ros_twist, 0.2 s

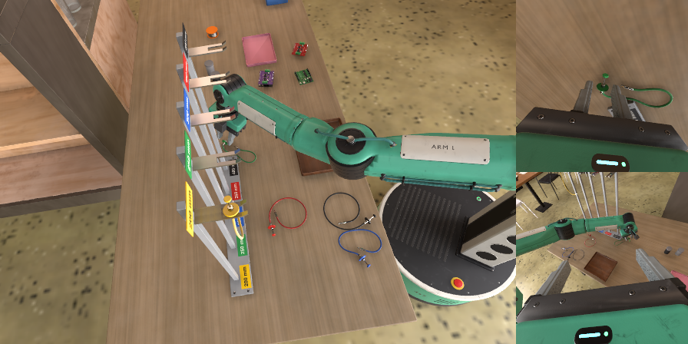R 573 -75 518, 21 83 -52, 97 -25 -1, 110. L 853 307 31, 18 15 -97, -98 8 -17, 31. Camera 415 732 829, 30 -39 -87, -87 -49 -8

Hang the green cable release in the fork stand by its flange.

right_twist: {linear: {x: 0.000, y: 0.000, z: 0.000}, angular: {x: 0.00, y: 0.00, z: 0.00}}
right_gripper: {position: 0.110}
left_twist: {linear: {x: 0.004, y: 0.003, z: -0.050}, angular: {x: 0.01, y: 0.01, z: -0.01}}
left_gripper: {position: 0.030}
